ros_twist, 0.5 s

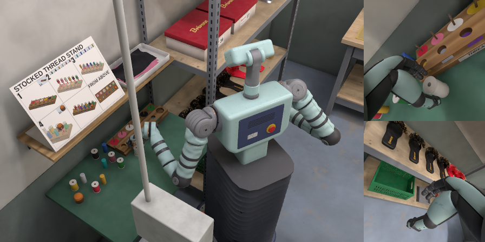R 222 -300 9, 0 0 -100, 100 1 0, 55, tips 13 5 105, 18 73 105, 3 73 106. L 346 445 61, 0 -1 -100, -71 -70 1, 50, tips 13 -8 105, 18 -70 105, 3 -71 106. Base. Camera -938 770 1544, 64 -30 -71, -44 -90 -2

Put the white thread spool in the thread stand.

right_twist: {linear: {x: 0.000, y: 0.000, z: 0.000}, angular: {x: 0.00, y: 0.00, z: 0.00}}
right_gripper: {position: 0.056}
right_thumb: {thumb_x: 0.000, thumb_y: 0.000, thumb_z: 0.000}
right_index: {index_x: 0.000, index_y: 0.000, index_z: 0.000}
right_middle: {middle_x: 0.000, middle_y: 0.000, middle_z: 0.000}
left_twist: {linear: {x: 0.000, y: 0.000, z: -0.032}, angular: {x: 0.00, y: 0.00, z: 0.00}}
left_gripper: {position: 0.050}
left_thumb: {thumb_x: 0.000, thumb_y: 0.000, thumb_z: 0.000}
left_index: {index_x: 0.000, index_y: 0.000, index_z: 0.000}
left_middle: {middle_x: 0.000, middle_y: 0.000, middle_z: 0.000}
cmd_vel: {linear: {x: 0.000, y: 0.000}, angular: {z: 0.000}}
